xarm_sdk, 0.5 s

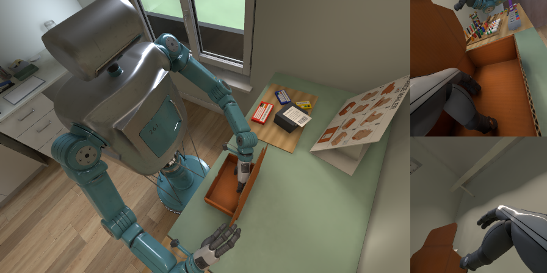R 498 -227 1001, 31 94 -15, 42 0 91, 78, tips 15 0 125, 21 93 126, 4 94 125. L 448 -10 778, -18 -14 -97, -52 86 -3, 68, tips 17 -3 124, 21 -87 126, 5 -85 124. Base. Camera 546 -277 1638, -34 43 -84, 89 43 -15
right.set_servo_cartesian([498.2, -227.1, 1000.8, 99.1, -23.2, 158.0])
right.set_gripper_position(694)
right.move_thumb(14.9, 0.0, 124.6)
right.move_index(20.7, 93.2, 125.5)
right.move_middle(4.4, 93.6, 125.4)
left.set_servo_cartesian([447.7, -10.1, 777.8, -178.1, -12.9, -149.3])
left.set_gripper_position(605)
left.move_thumb(17.4, -2.6, 123.8)
left.move_index(21.1, -87.2, 125.6)
left.move_middle(5.1, -84.7, 124.0)
base.move(0.0, 0.0, 0.0)

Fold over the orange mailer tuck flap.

right.set_servo_cartesian([513.1, -162.9, 1002.7, 97.2, -25.0, 158.4])
right.set_gripper_position(691)
right.move_thumb(14.7, -0.1, 124.7)
right.move_index(20.7, 93.1, 125.5)
right.move_middle(4.4, 93.9, 125.3)
left.set_servo_cartesian([445.6, -7.5, 766.0, -177.9, -13.0, -149.4])
left.set_gripper_position(587)
left.move_thumb(15.2, -6.2, 124.2)
left.move_middle(4.5, -87.5, 124.8)
base.move(-0.1, 0.1, 0.0)
